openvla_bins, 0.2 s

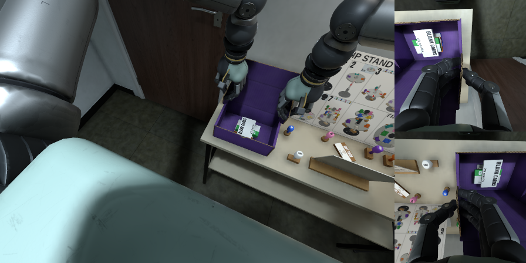R 298 -67 592, 4 46 89, -94 -29 19, 0, tips 0 -12 145, 23 4 146, 0 4 147, -23 5 146. L 109 -143 638, 2 45 89, -85 -46 25, 0, tips 0 10 145, 23 -7 146, 0 -7 146, -23 -7 147. Base. Head 25 60. Camera 664, 0 -50 -87

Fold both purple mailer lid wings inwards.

122 134 129 145 142 141 0 128 128 128 128 128 128 128 128 128 128 128 128 128 137 128 143 127 106 0 128 128 128 128 128 128 128 128 128 128 128 128 128 128 128 128 128
